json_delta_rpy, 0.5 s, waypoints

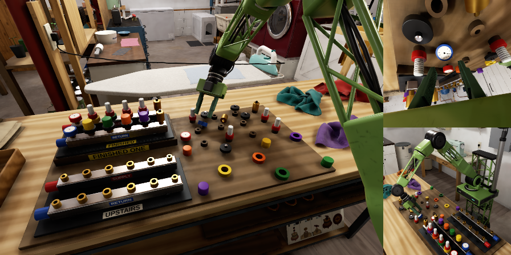R 794 152 932, -43 46 -78, -73 -69 0, 48. Base. Camera 146 373 1367, 78 -21 -59, -26 -96 0

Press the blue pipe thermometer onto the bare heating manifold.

{"arm": {"position": {"x": -2.0, "y": 0.7, "z": -42.6}, "rotation": {"roll": 0.0, "pitch": 0.0, "yaw": -0.5}}}
